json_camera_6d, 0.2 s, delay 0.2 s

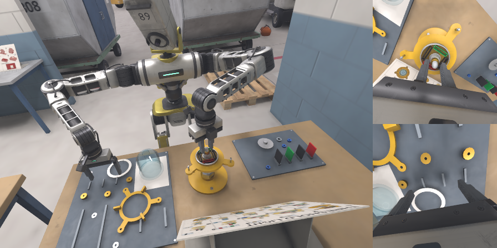R -350 218 785, 12 82 56, -98 19 -6, 110. L 75 88 677, 10 77 62, 86 -39 34, 28. Base. Camera 676, -10 -77 -63
{"right": {"position": [-0.350, 0.218, 0.785], "rotation": [0.153, 0.538, -0.829, -0.980, 0.189, -0.059], "gripper": 0.110}, "left": {"position": [0.075, 0.088, 0.677], "rotation": [-0.505, -0.500, 0.703, 0.857, -0.387, 0.341], "gripper": 0.028}, "base": [0.000, 0.000, 0.000]}

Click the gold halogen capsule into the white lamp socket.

{"right": {"position": [-0.350, 0.218, 0.785], "rotation": [0.153, 0.538, -0.829, -0.980, 0.189, -0.059], "gripper": 0.110}, "left": {"position": [0.075, 0.092, 0.680], "rotation": [-0.505, -0.500, 0.703, 0.857, -0.387, 0.340], "gripper": 0.017}, "base": [0.000, 0.000, 0.000]}
